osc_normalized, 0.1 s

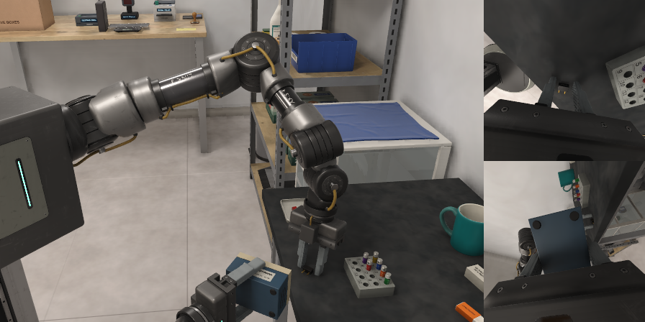R 506 270 112, 10 100 -1, 0 -1 -100, 70. L 502 473 13, 0 -14 -99, 100 3 0, 32. Camera 858 -209 665, -56 69 -46, 78 63 0

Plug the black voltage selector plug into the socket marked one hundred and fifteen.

[0.000, 0.000, 0.000, 0.000, 0.000, 0.000, -0.09, 0.000, 0.000, 0.000, 0.000, 0.000, 0.000, 1.00]
